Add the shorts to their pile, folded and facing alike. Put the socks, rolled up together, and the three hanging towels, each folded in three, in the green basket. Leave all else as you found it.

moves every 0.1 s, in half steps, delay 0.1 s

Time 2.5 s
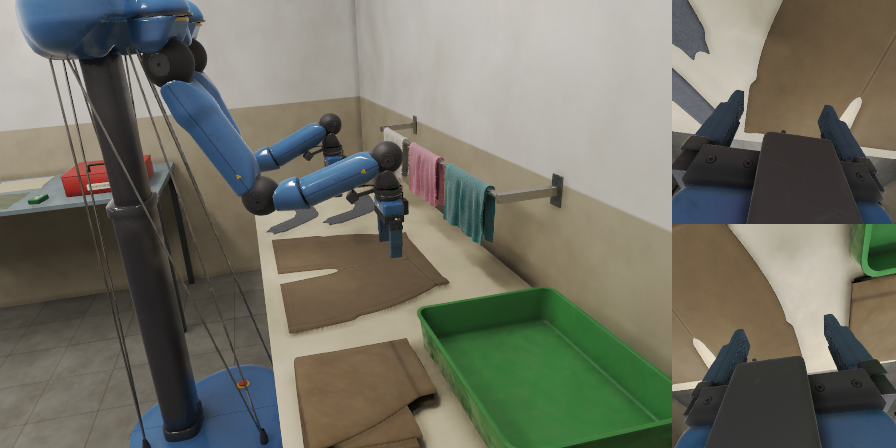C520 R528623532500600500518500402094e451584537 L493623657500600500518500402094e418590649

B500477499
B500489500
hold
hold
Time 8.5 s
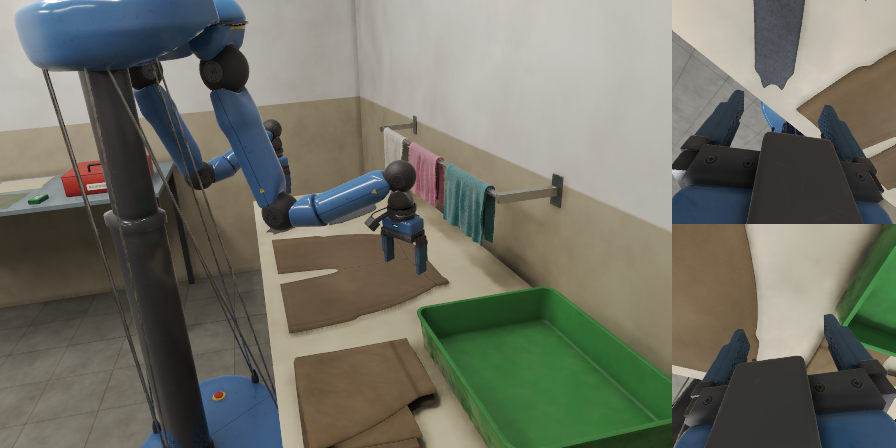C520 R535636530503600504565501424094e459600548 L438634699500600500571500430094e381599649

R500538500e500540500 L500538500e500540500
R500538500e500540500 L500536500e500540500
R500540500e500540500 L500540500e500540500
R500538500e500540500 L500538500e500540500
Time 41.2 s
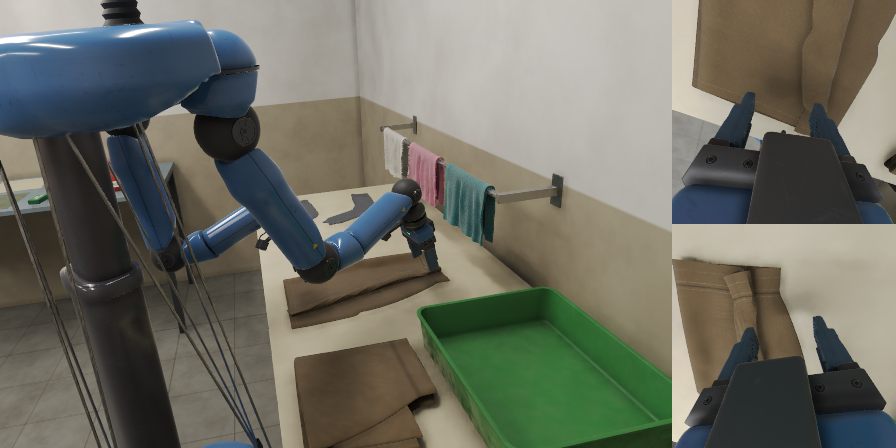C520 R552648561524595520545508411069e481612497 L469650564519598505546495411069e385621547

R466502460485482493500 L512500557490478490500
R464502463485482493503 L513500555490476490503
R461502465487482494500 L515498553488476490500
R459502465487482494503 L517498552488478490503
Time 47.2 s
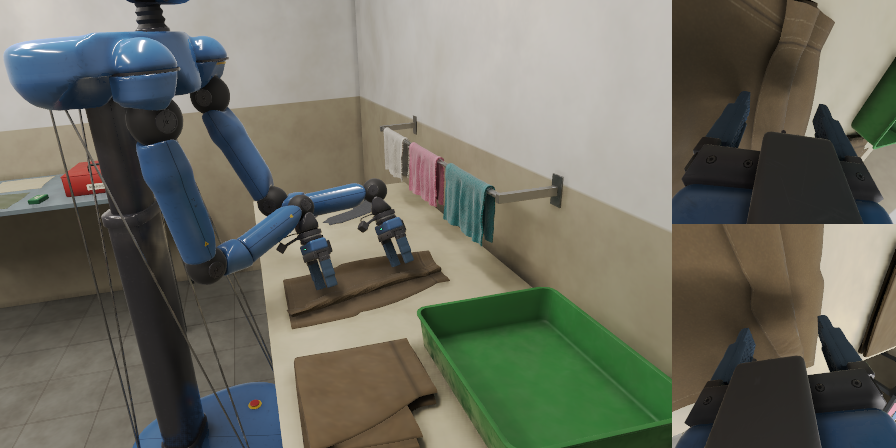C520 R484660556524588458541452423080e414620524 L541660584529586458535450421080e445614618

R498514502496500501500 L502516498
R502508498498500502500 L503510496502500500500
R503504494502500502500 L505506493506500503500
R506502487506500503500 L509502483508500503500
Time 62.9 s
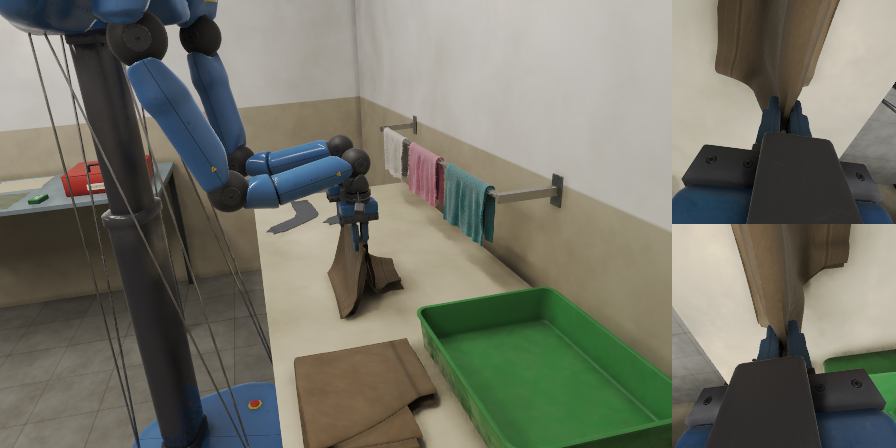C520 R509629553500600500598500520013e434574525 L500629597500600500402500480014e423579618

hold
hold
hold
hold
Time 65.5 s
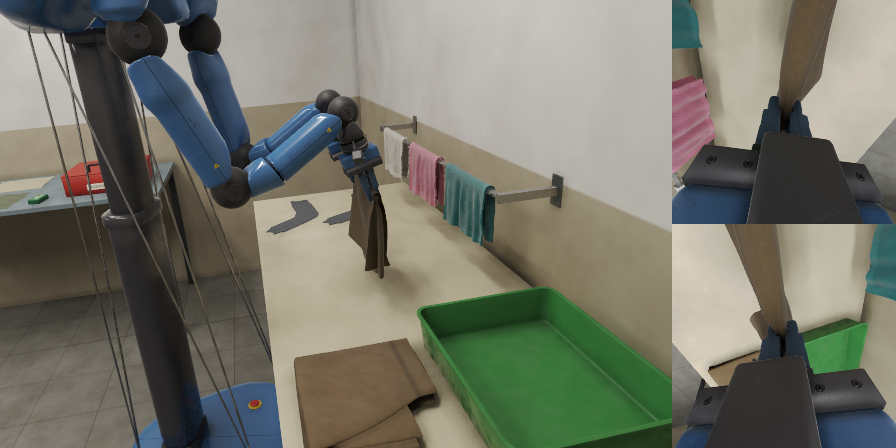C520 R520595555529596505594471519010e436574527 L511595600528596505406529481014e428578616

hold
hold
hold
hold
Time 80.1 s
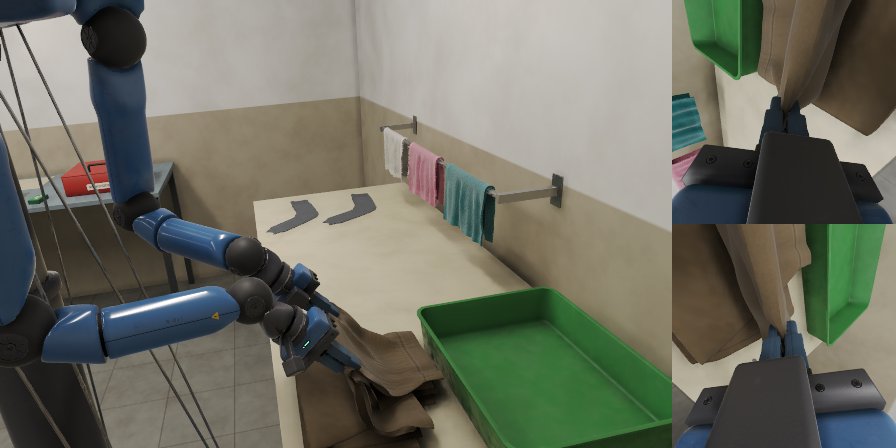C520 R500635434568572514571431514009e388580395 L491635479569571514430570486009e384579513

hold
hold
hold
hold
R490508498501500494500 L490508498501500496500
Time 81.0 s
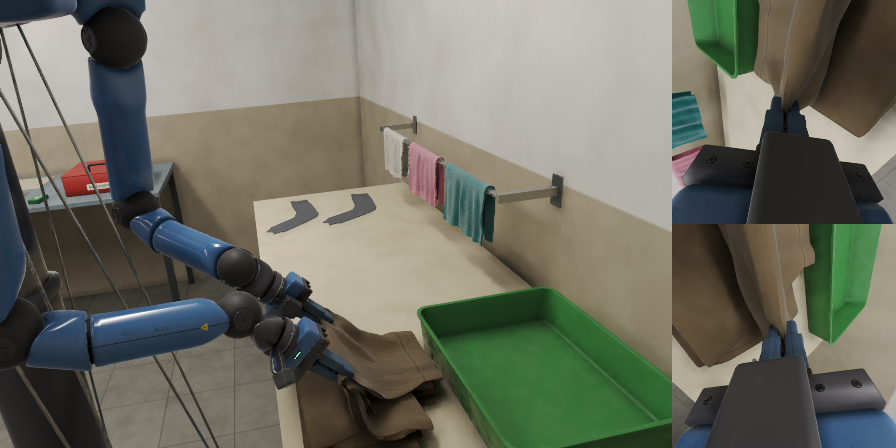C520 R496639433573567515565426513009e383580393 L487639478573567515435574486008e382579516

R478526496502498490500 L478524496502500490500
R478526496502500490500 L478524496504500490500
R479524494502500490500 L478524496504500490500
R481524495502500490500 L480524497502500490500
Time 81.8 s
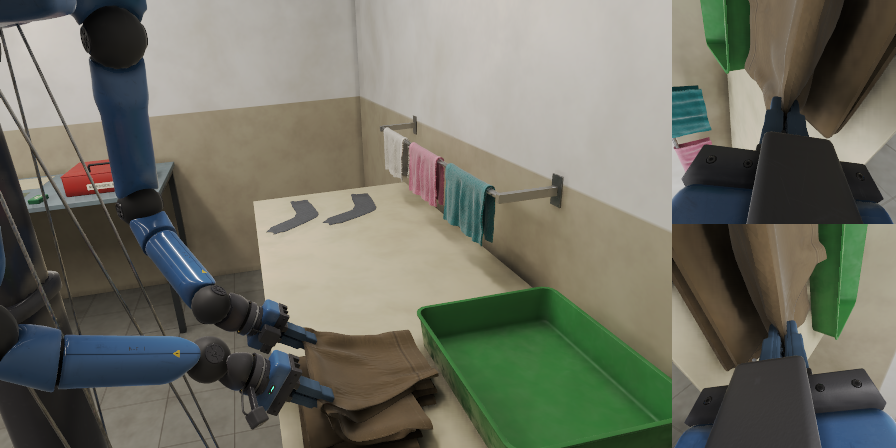C520 R487650432582554517553416511009e377579389 L478650476582554517447584489008e385578519

R483524495502500490500 L482526497502500490500
R483524495502500490500 L482526497502500490500
R482524497502502490500 L482522497502500490500
R488514498501500492500 L488514500
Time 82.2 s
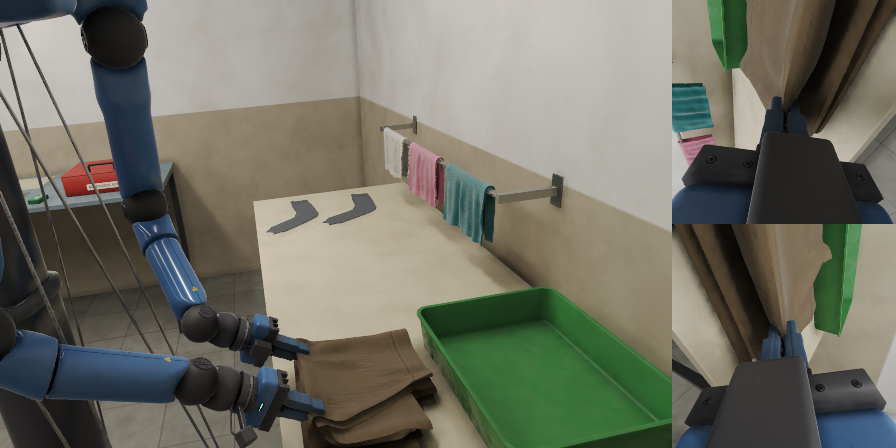C520 R483656431586548517547412510009e378579389 L474656475586548517453588490008e388579518

L496506499500500498500
hold
hold
hold
L498498502
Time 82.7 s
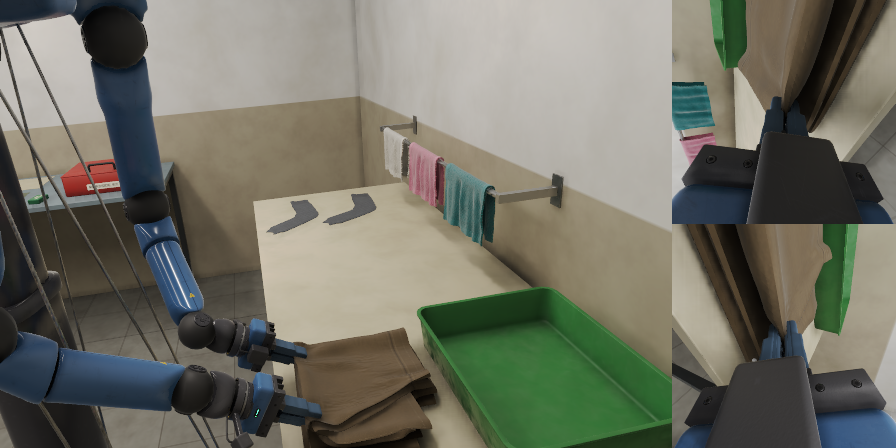C520 R482657431587547518546412510009e378579389 L473656475587547517454588490008e388579518

hold
R502498502
hold
hold
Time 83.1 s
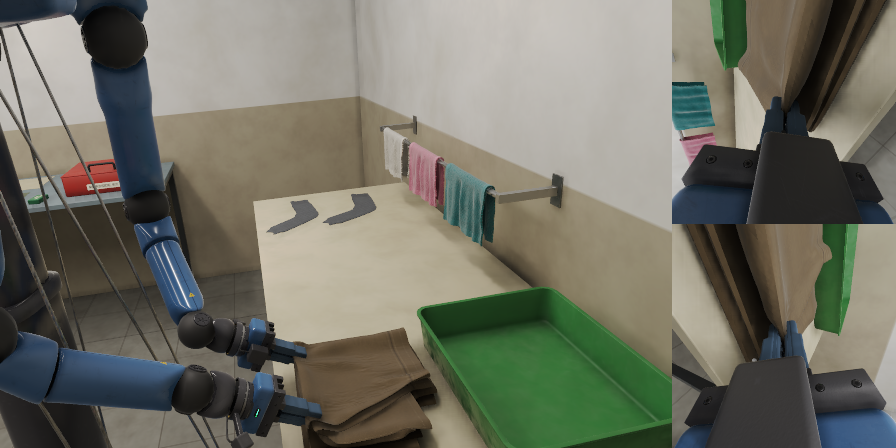C520 R482656431587547518546412510009e378579389 L473656475587547517454588490008e388579518

hold
R498500500500500502510 L500500500500500500510
R498498500500500502514 L498498500500500502514
R498496500500500502500
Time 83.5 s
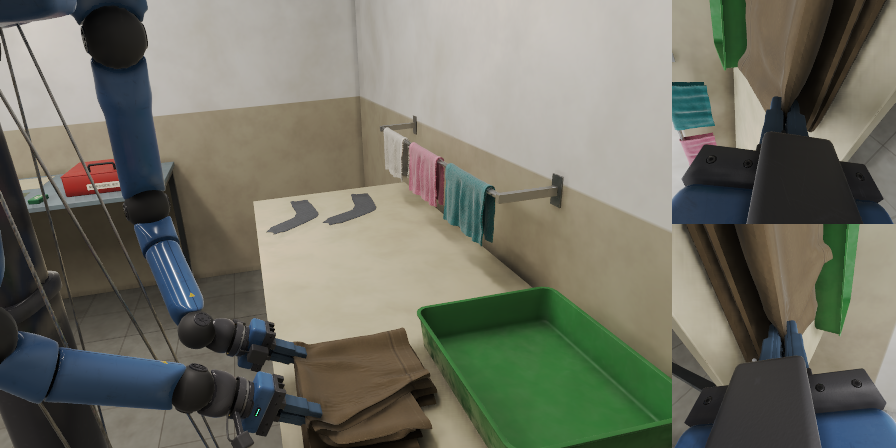C520 R482656431586548518547412510009e378579389 L473656475586548517453588490008e388579518

R496496499499502504525 L496496499500498502525
R494494499 L496494499499498504500
R494492499500500502506 L496494499501500504500
R489492494499500506500 L488494498499500506500
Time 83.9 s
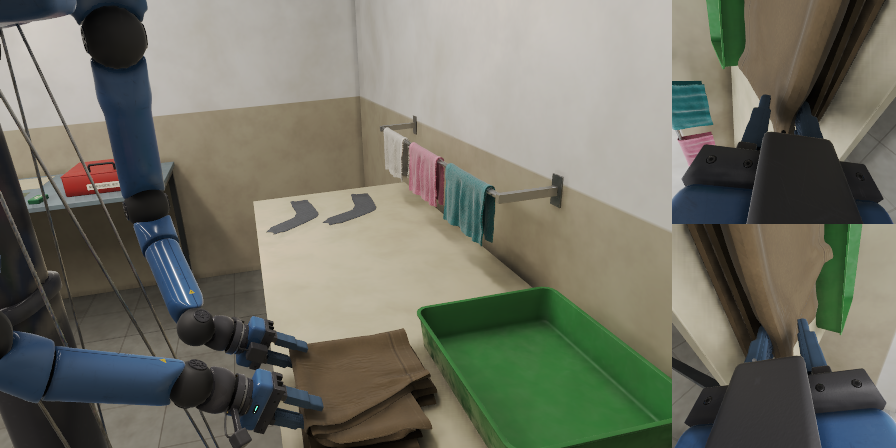C520 R481655431585550517549413510036e376578388 L472655475585550518451587490033e388579519

R481492495498500510500 L481492495498500510504
R472490495498500512500 L472488495498500512500
R467486494498500512504 L469486493498500512500
R469482493498500512500 L469484493496500511500
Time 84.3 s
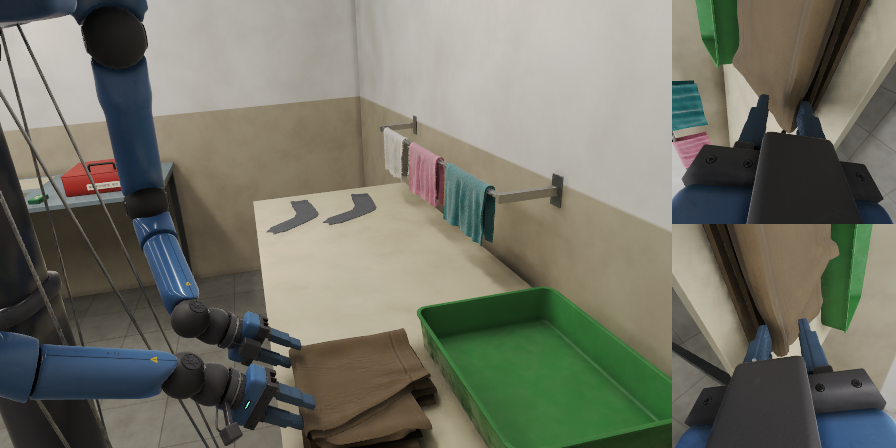C520 R476653429581557516556418511040e371577384 L467653474580557517444582489037e386578523

R477480494498500512503 L477480494496500511506
R490472496495500517500 L488472500497500518500
R500462500494500523503 L500460500496500524503
R508448503495500528500 L508448501495500528500
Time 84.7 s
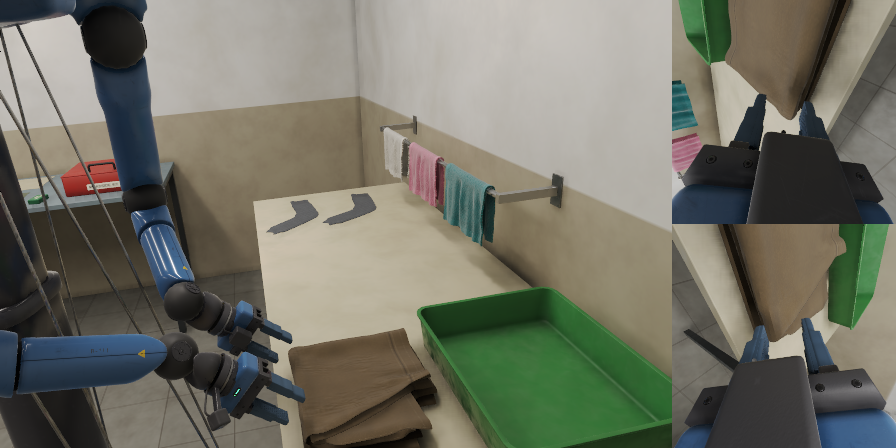C520 R473647428573567514566426513046e367575382 L463647473572568515434574486046e383577528

R510440504495500530503 L512438500493500529503
R513438504495500530500 L514438502493500529500
R515444505495500530503 L513444504495500528500
R514458502498508526500 L513458506492492521500
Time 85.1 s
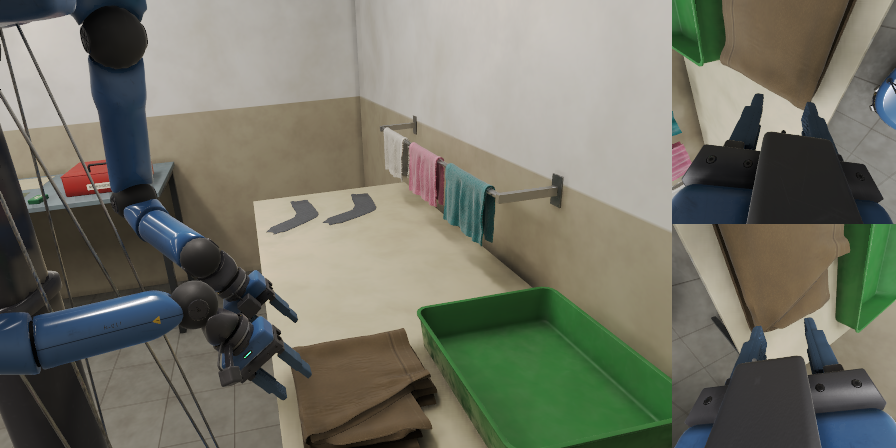C520 R475633429556582512581443516052e372577387 L466634474555583512419556483049e378577524

R514470500502518521500 L513470508489482514505
R514476498505524515500 L512476512490476512500
R514478498506526513505 L512476512490474510500
R515478496505528515500 L510478510490472510500
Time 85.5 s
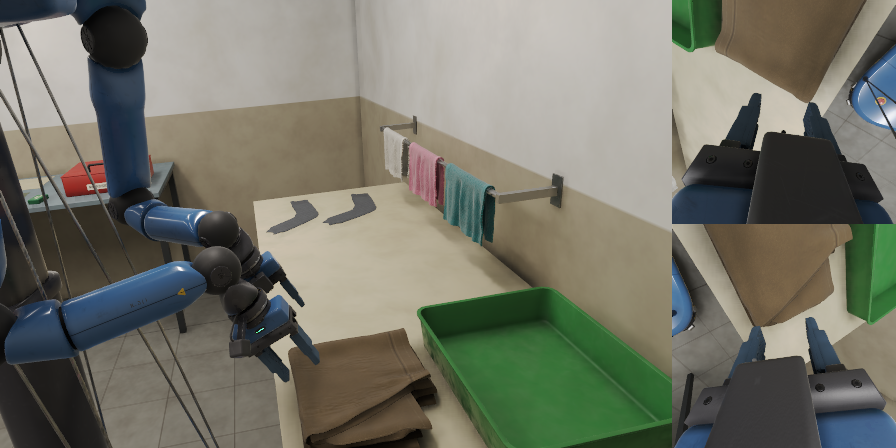C520 R478628429546589506589454500057e379579391 L469628476544589512418546466054e380578518

R515478496505528515500 L510480510490472510504
R514480498506528513500 L512480512488472510500
R514484498506528513504 L512482512488472510500
R516484499505526515500 L512482512488474510500
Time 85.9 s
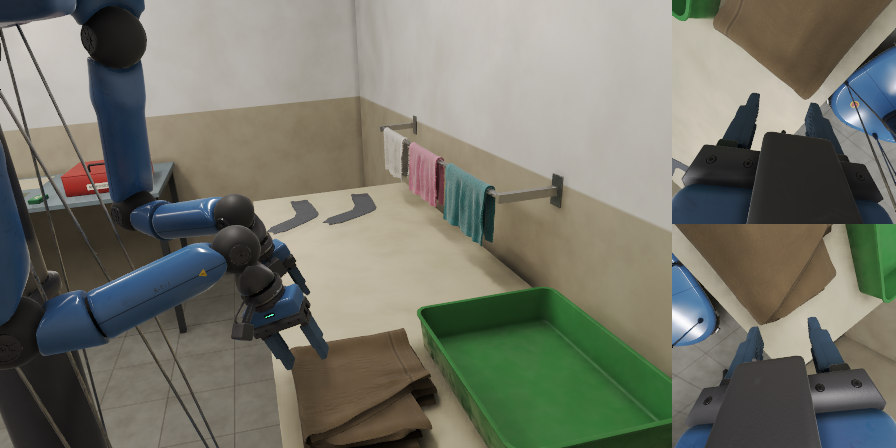C520 R482623429537593502591464479061e388580395 L471623478534593513424535445058e384579513

R517484497505526515500 L512484510488474510505
R515484496508526514500 L512486512490472510500
R515486496508526514505 L514488513490472510500
R517490497506528513500 L514488513488474510500
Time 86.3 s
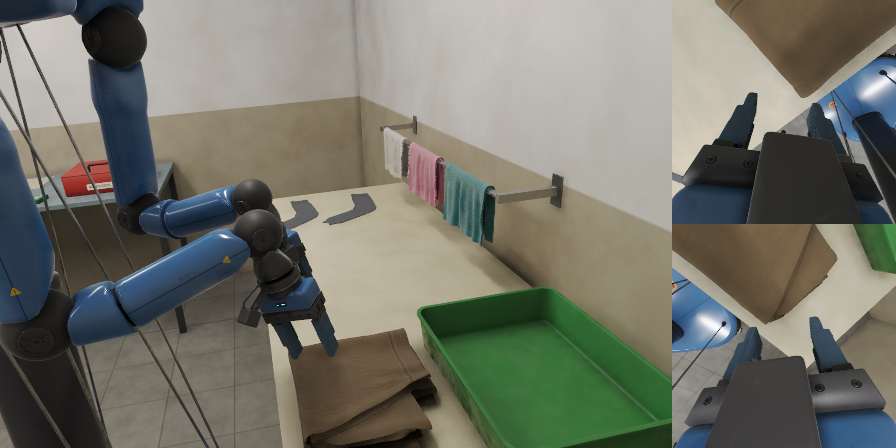C520 R485620428527596501588476459066e397580399 L474620481524596511435524428063e389580509

R517490497505528515500 L512490512488474510504
R517492497505526515500 L514492513488472510500
R517494497506526513504 L514494513488472510503
R517496497508528514500 L514496513490474510500
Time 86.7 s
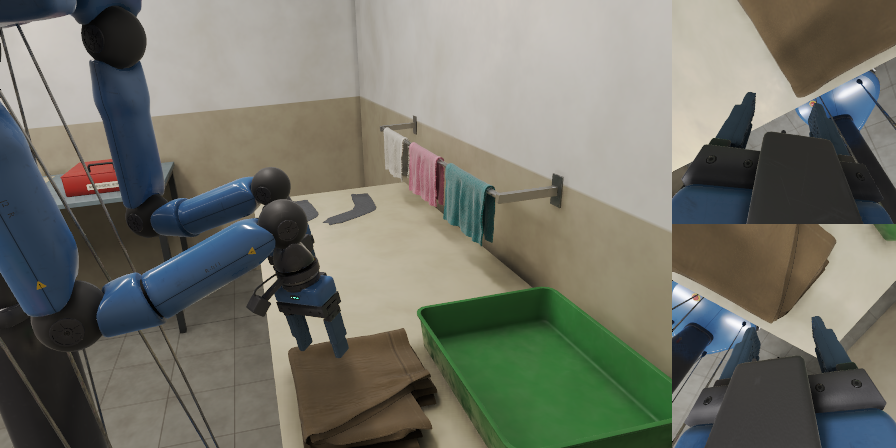C520 R489618427516599500580487441070e406579402 L477618484515599505450512414070e395580506

R515496495506526513500 L512498512490476508500
R509498495503514509500 L509498508493484505500
R502498498502504502500
hold
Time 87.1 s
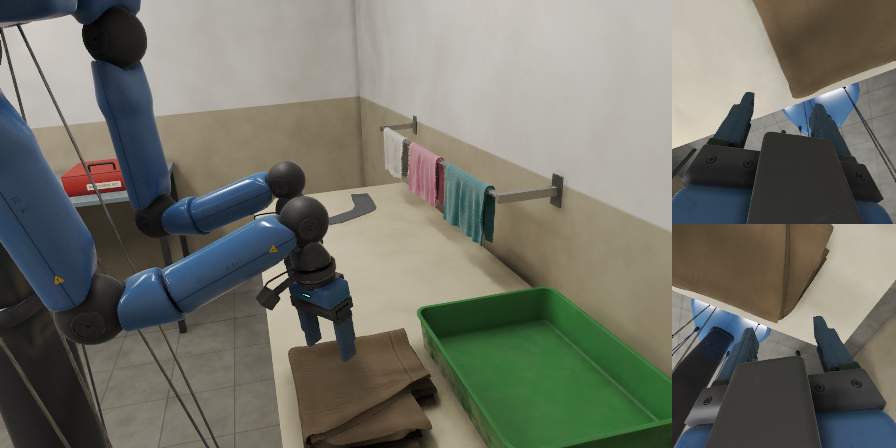C520 R491618427510600502572494431070e411578403 L479618486510600502461506408070e399580505

hold
hold
hold
hold
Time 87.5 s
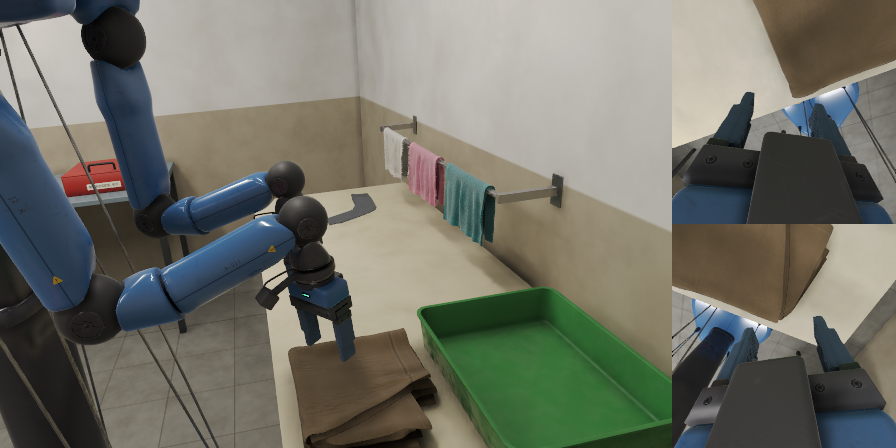C520 R491618426510599502572494431070e411578403 L479618486510599502461506408070e399580505

B500503500
B500507501
B500511502
B500514502
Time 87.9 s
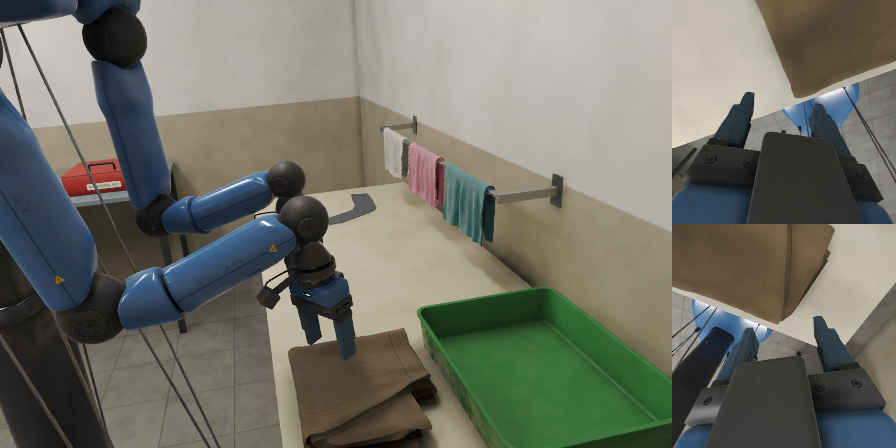C520 R491618429510599502573494431070e411578406 L479618488510599503461506408070e398580507

B500518502
B500522503
B500525504
R500500502 B500527504
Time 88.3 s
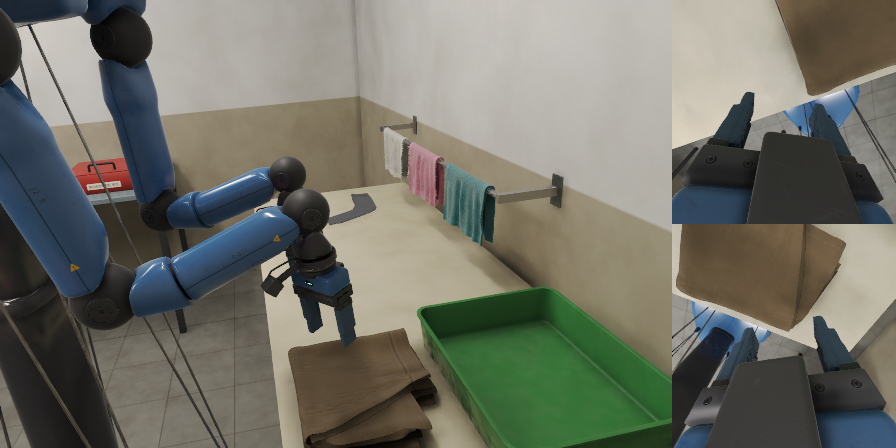C520 R492618440510599502573494432070e412578415 L479618498510599502462506408070e398580517

B500530504
B500534505
B500537506
B500540506
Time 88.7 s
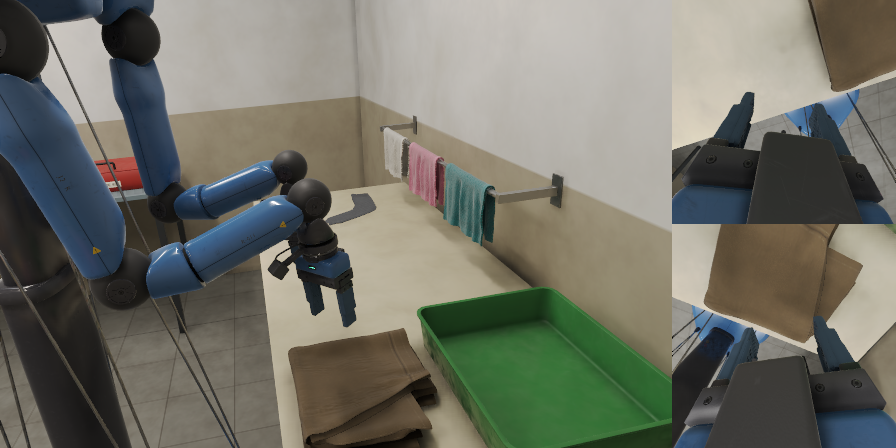C520 R492618456510599503574494433070e413578430 L479618514510599503463506407070e398580532

B501542506
B501545506
B500547507
B499550507
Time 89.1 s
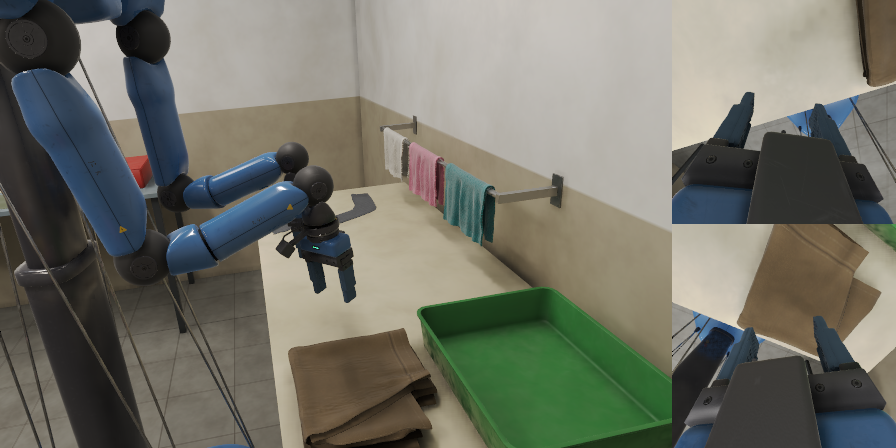C520 R493618478510599503575494435070e414578451 L478618536510599503465506407070e397580552

B500552507
B500554508
B500556509
B500557508
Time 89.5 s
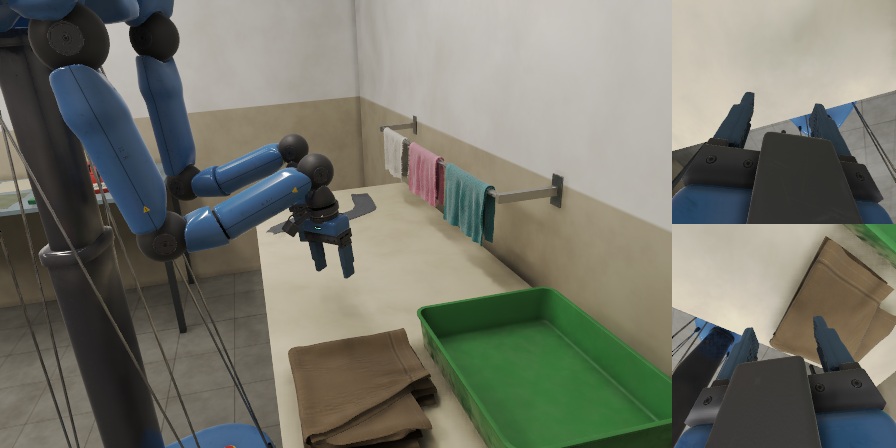C520 R493618505510599503577494437070e414578476 L477618563510599503467506406070e395580576

B500558508
B500559509
B500561509
B500562509
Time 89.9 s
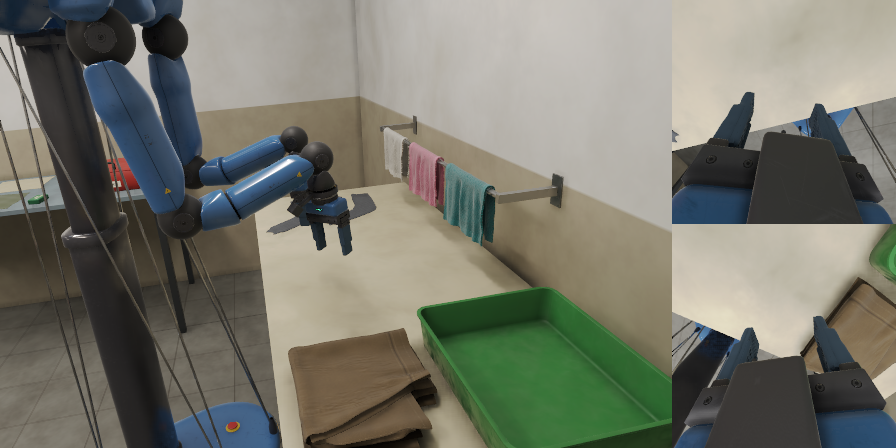C520 R492618534510599503579494439070e415578503 L474618592510599503470506405070e393580603

B500562509
B500562509
B500563509
B500563509
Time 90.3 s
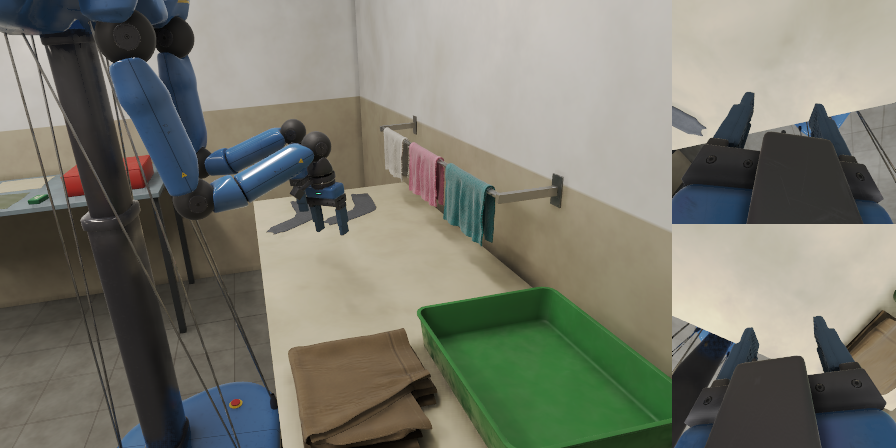C520 R491618565510599503580494441070e414578532 L471618622510599503472506404070e389580631

B500562509
B500562509
B500562509
B500561509
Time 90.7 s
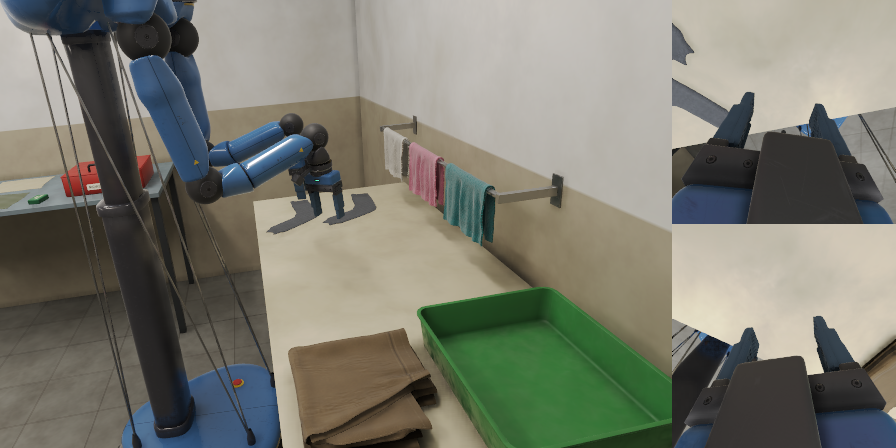C520 R488618596510599504582494443070e412578560 L467618652510599504475506403070e385580659

B500560509
B500558508
B500557508
B500555508
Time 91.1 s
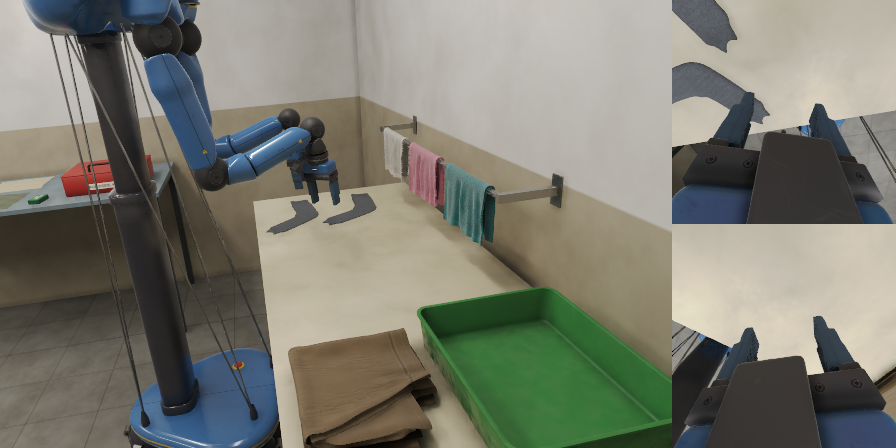C520 R485618625510599504583494445070e410578587 L463618681510599504478506403070e380580685

B500554508
B500552507
B500550507
B500548507
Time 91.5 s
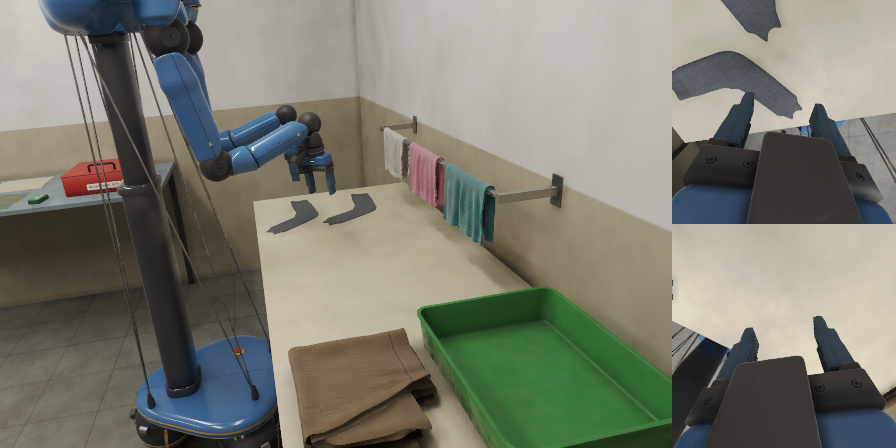C520 R482618651509599504585494447070e408578611 L458618706509599504480506402070e375580708

B500545507
L500498498 B500542506
B500540506
B500537505
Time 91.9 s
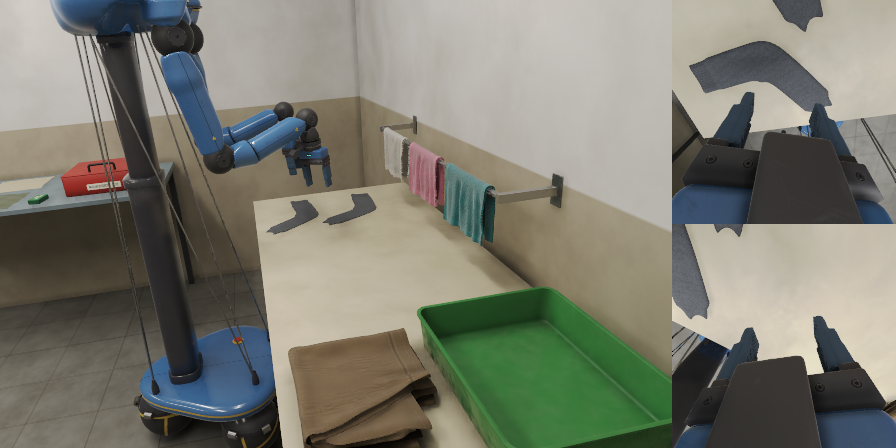C520 R478618672509599504586494449070e405578631 L454618727509599504482506402070e371580727

B500534505
B500531505
B500528504
B500524503
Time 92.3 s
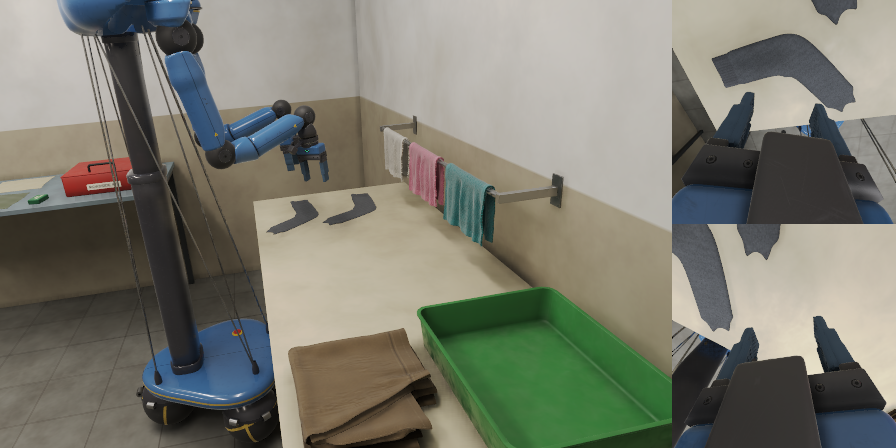C520 R476618687509599504586494450070e403578645 L450618742509599504483506402070e368580741

B500521503
B500518503
B500514502
B500511501
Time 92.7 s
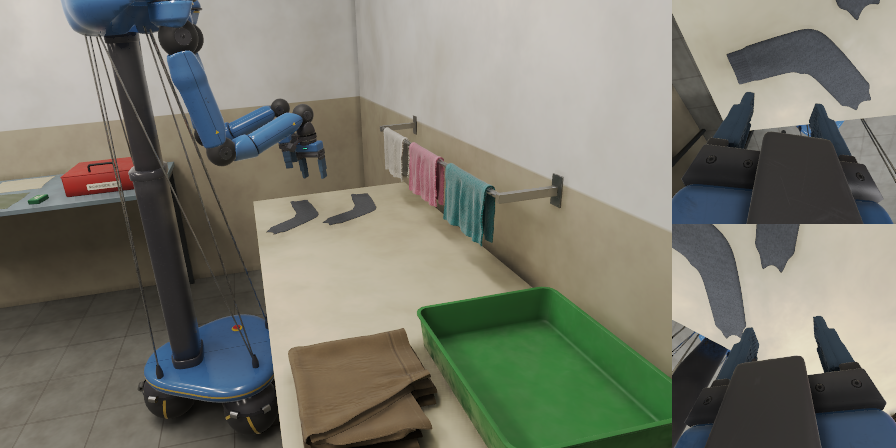C520 R474618696509599504587494451070e402578653 L448618750509599504484506401070e365580749

B500507501
B501504501
hold
hold
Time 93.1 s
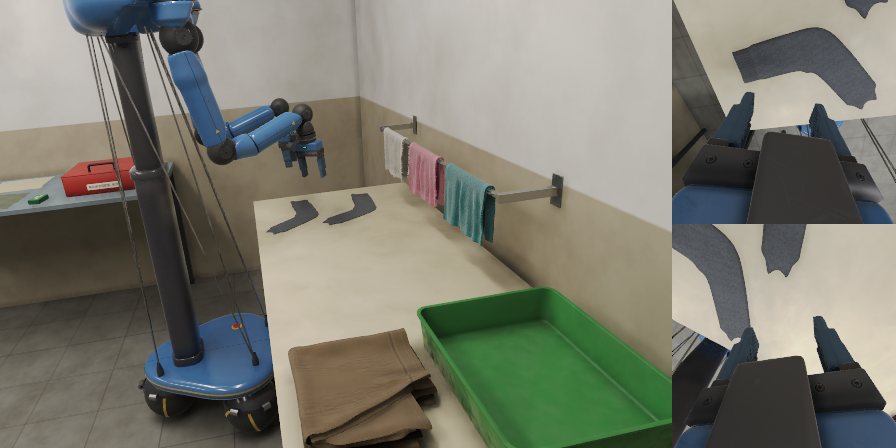C520 R474618698509599504587494451070e402578656 L448618753509599505484506401070e365580751

hold
hold
hold
hold
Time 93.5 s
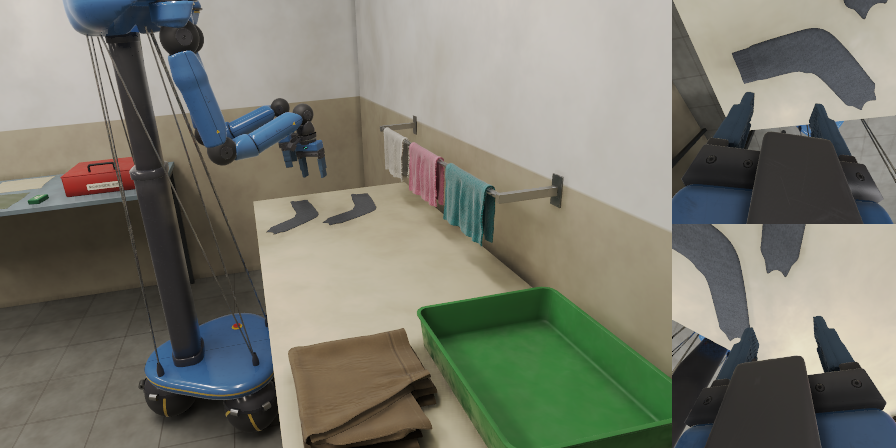C520 R474618698509599505587494451070e402578656 L448618752509599505484506401070e365580751

R500502500 L500504500
R500512500e500512500 L500512500e500512500
R500526500e500526500 L500524500e500526500
R500536500e500538500 L500534500e500538500
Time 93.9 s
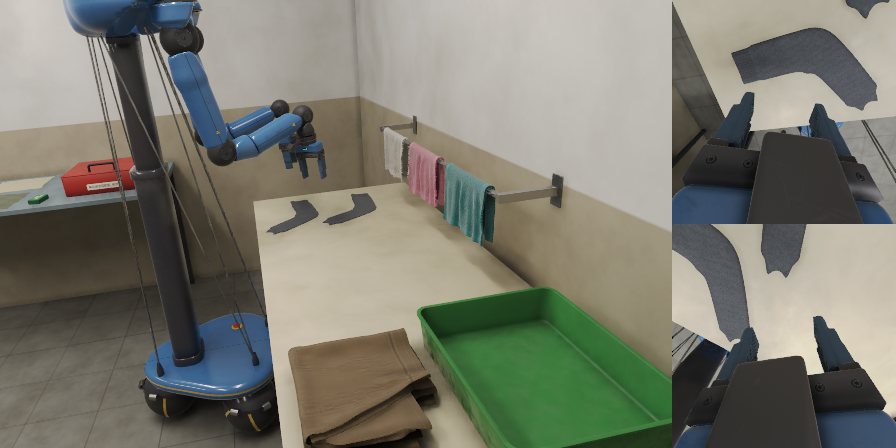C520 R474621698509599505587494451070e402581656 L448621753509599505484506401070e365583751

R500544500e500542500 L500544500e500542500
R500552500e498544498 L500554500e498542500
R500548500e498542500 L500548500e498542500
R500542500e500542500 L498540500e500540500
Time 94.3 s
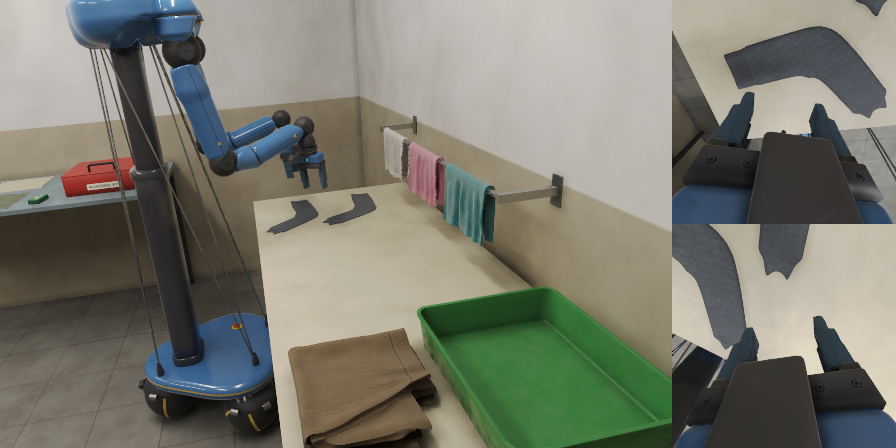C520 R474632698509599504587494451070e401590655 L448632753509599505484506401070e365592751

R500538500e500540500 L500538500e500540500
R498540500e500540500 L500540500e500540500
R500540500e500540500 L500540500e500540500
R500538500e500540500 L500538500e500540500
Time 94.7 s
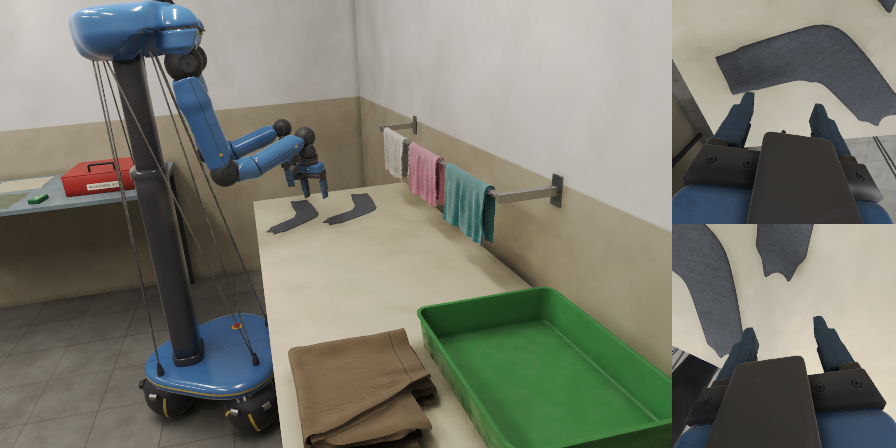C520 R474641698509599505587494451070e401599655 L448641753509599505484506401070e365601751

R500536500e500540500 L500536500e500540500
R500540500e500540500 L500540500e500540500
R500538500e500540500 L498540500e500540500
R500538500e500540500 L498538500e500540500
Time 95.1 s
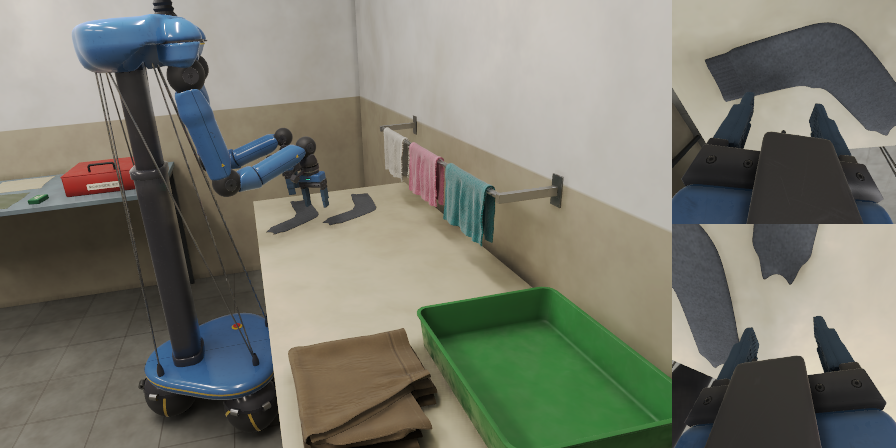C520 R474650698509599505587494451070e401608655 L448650753509599505484506401070e365610751

R500538500e500540500 L500538500e500540500
R498538500e500540500 L500538500e500540500
R500534500e500540500 L500534500e502540500
R500524500e502536500 L500524500e504538501
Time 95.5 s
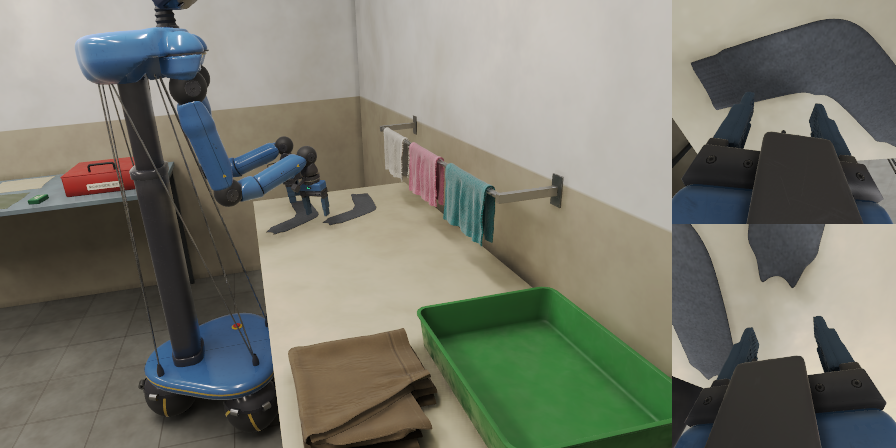C520 R474658698509599505587494451070e401617655 L448658753509599505484506401070e365619751

R500510500e502520500 L500510500e502522500
hold
R500500500
hold
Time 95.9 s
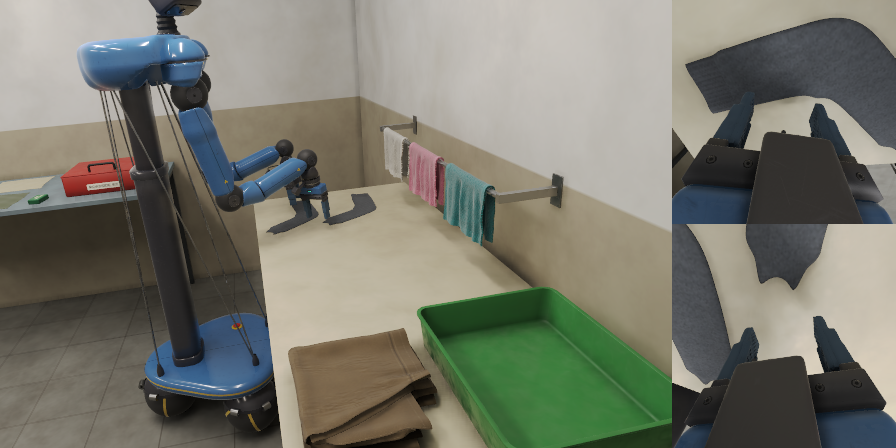C520 R474659698509599505587494451070e402620656 L448659753509599505484506401070e365622751

hold
R508500510500504500500 L527500511500514500500
R517500521500508502497 L553500521502528502497
R522498528500510502500 L562500527502532502500
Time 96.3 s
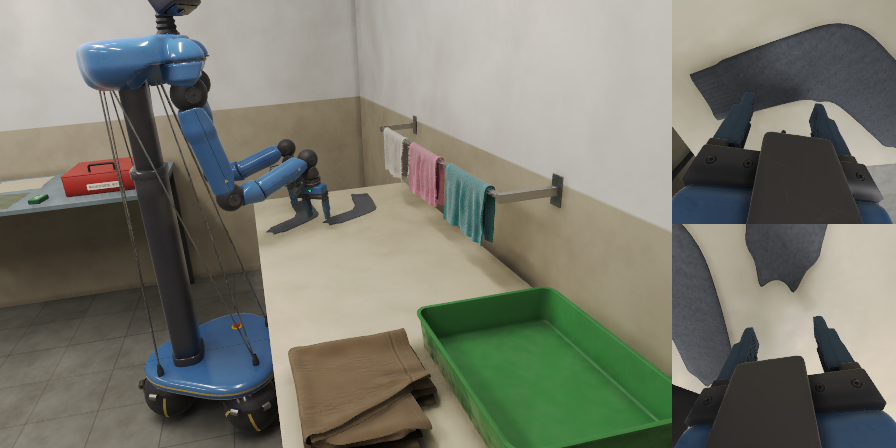C520 R475659700509600504585494448070e404619657 L453659755509600504474506404070e371621752

R522498528500510502500 L562500527502534502500
R520498526500510500500 L561498525502534500500
R520498526500508500500 L561496525502532500497
R518498525500508502500 L559496524502532500500
